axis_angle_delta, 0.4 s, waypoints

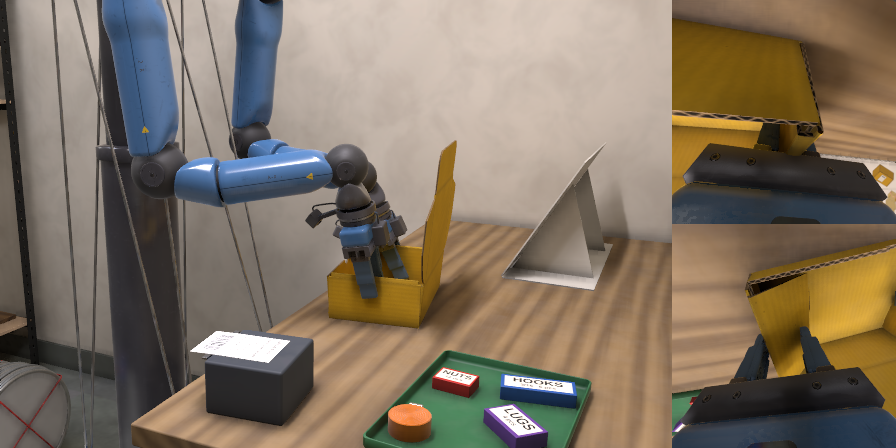R 433 -53 67, 17 17 -97, -13 98 15, 45. L 411 178 23, 41 12 -90, -12 99 8, 17. Base. Camera 851 -1164 454, -39 89 -23, 91 41 1

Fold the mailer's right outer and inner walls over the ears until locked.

right position: 0.8 -0.7 -2.6; rotation: -0.50 -0.86 -0.08 14.6; gripper: 2.0
left position: 0.1 0.6 -1.8; rotation: 0.77 -0.45 0.44 2.3; gripper: 1.4
base: 0.0 0.0 0.0
